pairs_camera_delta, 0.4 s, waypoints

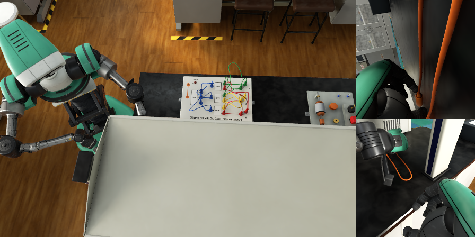R -336 184 1404, 55 11 83, 42 82 -39, 18, tips 15 23 124, 15 70 125, 6 44 74, -10 41 66, -21 39 60. L -48 359 1362, 84 41 34, 29 -89 35, 16, tips 14 -25 124, 15 -68 125, 6 -44 74, -10 -40 66, -21 -39 60. Base. Camera 1396, -8 -39 -92

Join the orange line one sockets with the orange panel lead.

R: position x=+1 y=+1 z=+0 rotation rx=+0.0 ry=+0.1 rz=+0.4 grip=+1 thumb thumb_x=+0 thumb_y=+0 thumb_z=+0 index index_x=-1 index_y=-1 index_z=+0 middle middle_x=+0 middle_y=+0 middle_z=+0 ring ring_x=+0 ring_y=+0 ring_z=+0 little little_x=+1 little_y=+0 little_z=-2 | L: position x=+1 y=+1 z=+2 rotation rx=-0.4 ry=+0.0 rz=-0.6 grip=-5 thumb thumb_x=+1 thumb_y=-4 thumb_z=+0 index index_x=+1 index_y=+5 index_z=+0 middle middle_x=+0 middle_y=+0 middle_z=+0 ring ring_x=+0 ring_y=+0 ring_z=+0 little little_x=+0 little_y=+0 little_z=+0 | base forward=+0 left=+0 turn_left=+0.0
